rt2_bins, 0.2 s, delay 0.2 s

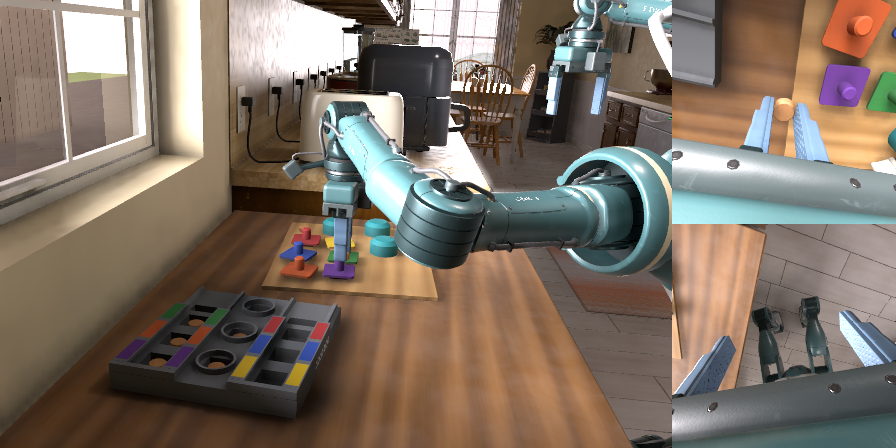R 414 -47 298, 0 0 -100, 0 -100 0, 110. L 298 518 87, 0 -1 -100, 82 -57 1, 22. Base. Camera -530 900 416, 87 -39 -30, -39 -92 4

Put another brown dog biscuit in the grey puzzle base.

0 128 128 128 128 128 128 0 116 165 128 128 128 128 211 128 128 128
